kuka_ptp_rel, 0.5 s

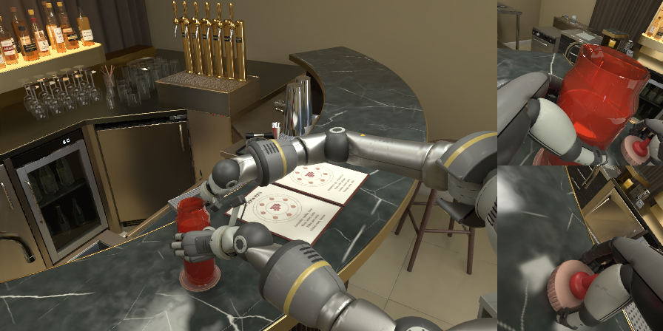R joints 78 60 -80 72 60 -58 44, 638 -464 1117, 0 0 -100, 91 -42 0, 61, tips 13 7 105, 18 79 105, 4 81 105, -10 76 102, -23 75 92. L joints 79 -10 -76 54 -133 34 -83, 642 -298 1229, 3 -84 -54, -100 -4 0, 66, tips 13 -1 105, 18 -79 105, 3 -79 105, -11 -78 102, -23 -76 91. Torso joints 368. Camera 638 391 1786, -16 -85 -50, -98 20 -5

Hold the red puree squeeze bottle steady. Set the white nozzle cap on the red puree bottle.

R: PTP_REL {A1 3.01, A2 1.09, A3 2.30, A4 0.74, A5 4.59, A6 -2.40, A7 -8.93}
R: GRIP(45.8)
R: SET_index({index_x -0.4, index_y -1.1, index_z 0.1})
R: SET_middle({middle_x -0.1, middle_y -1.1, middle_z 0.0})
R: SET_ring({ring_x -0.1, ring_y -1.5, ring_z -0.1})
L: GRIP(51.3)
L: SET_ring({ring_x -0.1, ring_y 1.2, ring_z -0.1})
